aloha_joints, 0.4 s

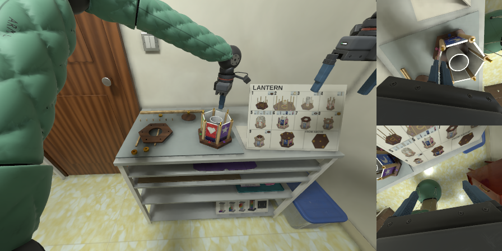R joints 129 67 -96 120 -62 107 -124, 561 -356 321, 0 0 -100, 0 -100 0, 110. L joints 131 15 -124 100 128 -67 136, 721 -58 162, 0 0 -100, -95 32 0, 6. Torso joints 451. Base. Camera 147 10 446, 80 14 -59, 16 -99 0
[2.278, 0.270, -2.164, 1.750, 2.227, -1.168, 2.382, 0.05, 2.244, 1.172, -1.682, 2.097, -1.084, 1.872, -2.157, 1.00, 0.451, 0.000, 0.000, 0.000]

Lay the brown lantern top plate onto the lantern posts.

[2.280, 0.273, -2.159, 1.747, 2.229, -1.176, 2.373, 0.07, 2.244, 1.172, -1.682, 2.097, -1.084, 1.872, -2.156, 1.00, 0.451, 0.000, 0.000, 0.000]
